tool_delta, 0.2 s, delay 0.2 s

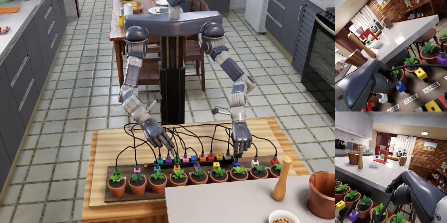R -2 880 1042, 58 78 -25, 20 -43 -88, 0, tips 15 37 125, 23 48 125, 6 54 126, -10 42 57, -22 41 53. L 281 981 1101, -1 97 -24, -5 24 97, 0, tips 16 -39 124, 23 -51 125, 6 -52 125, -10 -42 58, -22 -42 52. Base. Camera 1125, -1 56 83, 100 2 0

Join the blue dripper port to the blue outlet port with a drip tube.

R500500500500500500500t500507498i500499500m500495498r500500501l500500500 L498505511499500500501t500491497i499504499m499507497r500499499l500500499 B500500500
